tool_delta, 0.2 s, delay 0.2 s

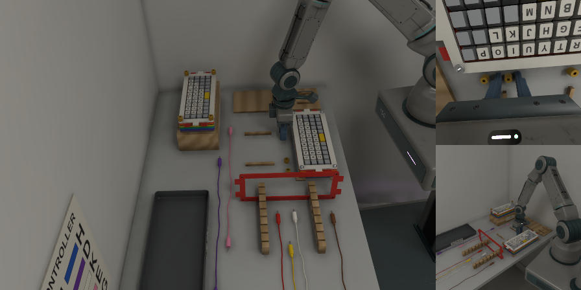R 144 966 1085, 0 100 0, -2 0 -100, 26. Base. Camera 980, -5 68 73, 100 7 0

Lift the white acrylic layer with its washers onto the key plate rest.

R500500495500500500500 B500500500
